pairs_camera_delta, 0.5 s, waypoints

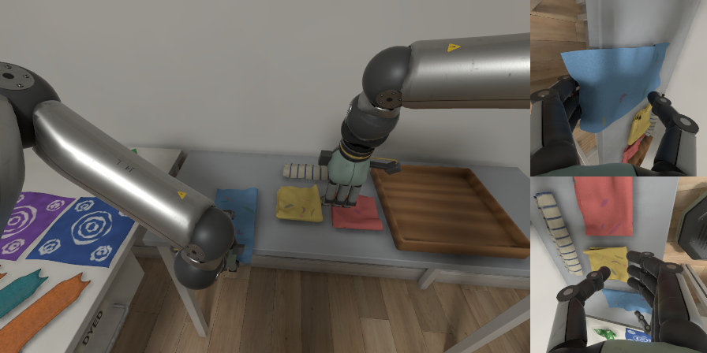R 160 33 598, -3 56 83, -10 83 -56, 24, tips 0 -21 145, 23 20 146, 0 20 146, -23 20 147. L -89 151 641, 7 6 100, 7 -100 5, 88, tips 0 53 145, 23 -52 146, 0 -52 147, -23 -52 146. Base. Camera 550, 0 -76 -65

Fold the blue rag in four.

R: position x=+0 y=+0 z=+0 rotation rx=-0.2 ry=+0.0 rz=+0.0 grip=+1 thumb thumb_x=+0 thumb_y=+0 thumb_z=+0 index index_x=+0 index_y=+0 index_z=+0 middle middle_x=+0 middle_y=+0 middle_z=+0 ring ring_x=+0 ring_y=+0 ring_z=+0 | L: position x=-1 y=-11 z=-22 rotation rx=-0.2 ry=-0.1 rz=-0.1 grip=+1 thumb thumb_x=+0 thumb_y=+0 thumb_z=+0 index index_x=+0 index_y=+0 index_z=+0 middle middle_x=+0 middle_y=+0 middle_z=+0 ring ring_x=+0 ring_y=+0 ring_z=+0 | base forward=+0 left=+0 turn_left=+0.0
